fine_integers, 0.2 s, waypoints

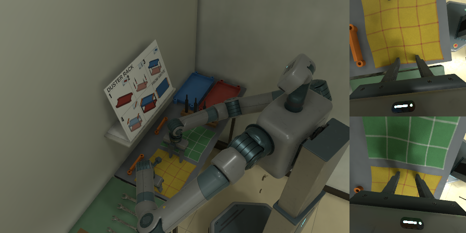R 505 204 14, 0 0 -100, -94 -33 0, 55. L 435 410 16, 9 -24 -97, -94 -33 0, 55. Base. Camera -320 914 1474, 53 -45 -72, -66 -75 -1
50529,20418,1352,25586,-18200,34,5474,43458,40960,1612,24244,-17273,3209,5494,0,0,0

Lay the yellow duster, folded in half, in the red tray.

50524,20431,919,25591,-18212,-11,4006,43458,40946,1330,24250,-17262,3238,3784,7,-29,0
